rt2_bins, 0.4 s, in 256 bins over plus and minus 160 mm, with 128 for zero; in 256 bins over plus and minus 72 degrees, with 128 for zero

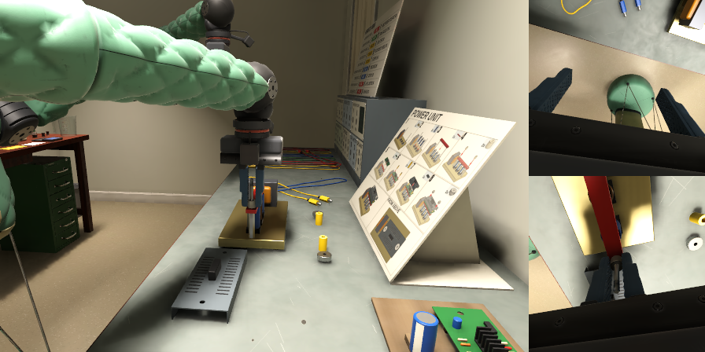R 794 -72 901, 0 0 -100, 100 -5 0, 15. L 672 314 1105, 0 0 -100, 0 -100 0, 110. Camera 841 -711 1107, -4 97 -24, 100 4 1

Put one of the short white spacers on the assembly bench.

0 128 128 171 128 128 128 255 128 128 128 128 128 128 0
